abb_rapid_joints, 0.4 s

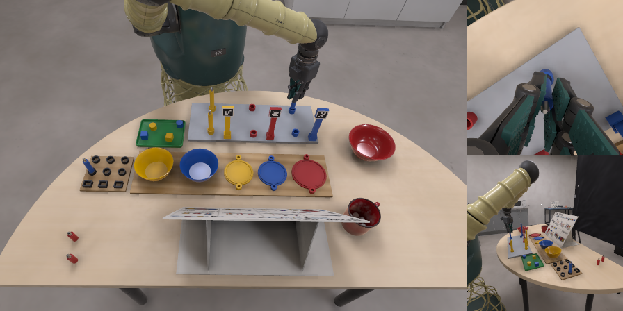R joints 129 6 67 115 -58 -62 -16, 497 187 103, 0 0 -100, 95 32 0, 11. Torso joints 416. Camera 1148 -331 827, -53 24 -81, 36 93 4
MoveAbsJ [128.6,6.1,67.3,114.9,-58.3,-61.6,-15.9], vmax, fine, tool0;
g_MoveTo 10.6;
Set_torso [415.6];

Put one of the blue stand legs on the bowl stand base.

MoveAbsJ [128.1,6.4,66.9,115.2,-58.7,-60.5,-15.8], vmax, fine, tool0;
g_MoveTo 0.0;
